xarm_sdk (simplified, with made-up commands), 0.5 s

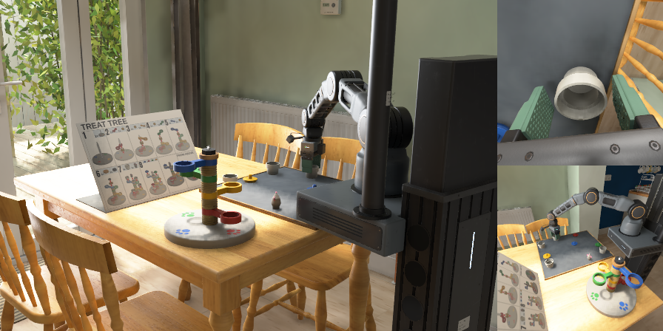R 614 -254 49, 1 0 -100, 42 -91 0, 69. Base. Camera -903 1136 592, 78 -57 -25, -59 -81 0
arm.set_servo_cartesian([614.2, -253.9, 49.5, 179.8, -0.3, 25.1])
arm.set_gripper_position(627)
base.move(0.0, 0.0, 0.0)

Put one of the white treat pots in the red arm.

arm.set_servo_cartesian([614.0, -254.3, 49.3, 179.8, -0.3, 24.6])
arm.set_gripper_position(383)
base.move(0.1, 0.0, 0.0)
